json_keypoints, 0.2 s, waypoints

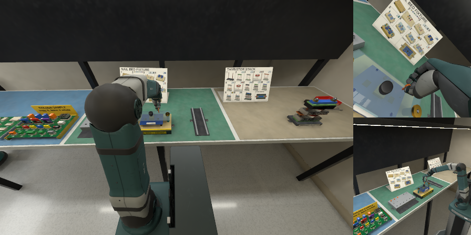R 48 -541 154, 0 0 -100, -5 -100 0, 5, tips 15 35 124, 21 56 125, 4 54 126. Base. Head -92 43. Camera -62 90 648, -2 -73 -68, -100 3 0
{"arm": {"points": [48.3, -541.8, 274.2, 49.1, -528.8, 154.3, 47.9, -554.0, 154.2], "thumb": [15.1, 34.9, 124.3], "index": [21.2, 55.8, 125.3], "middle": [4.3, 54.4, 125.9]}, "base": [0.0, 0.0, 0.000], "head": [-1.600, 0.752]}

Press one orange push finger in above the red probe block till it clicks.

{"arm": {"points": [48.6, -541.6, 274.4, 49.2, -531.2, 154.5, 48.1, -551.2, 154.4], "thumb": [14.9, 40.9, 122.5], "index": [20.7, 53.6, 124.7], "middle": [3.9, 50.8, 124.0]}, "base": [-0.2, 0.0, 0.000]}
